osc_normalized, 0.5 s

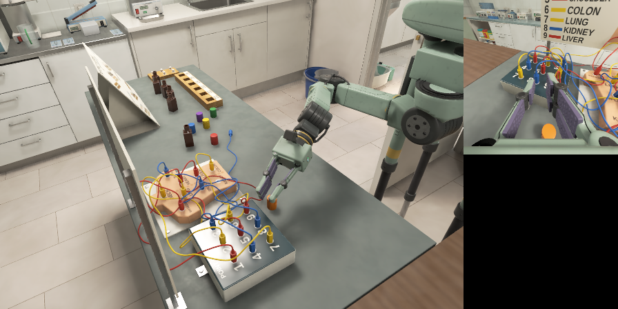R 737 -51 101, 86 36 -36, 40 -92 2, 20. Base. Camera 1035 372 611, -35 -71 -60, -87 49 -7

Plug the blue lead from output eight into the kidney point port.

[-0.165, -0.533, 0.294, -0.228, 0.407, 0.215, 0.66, 0.000, 0.000, 0.000]
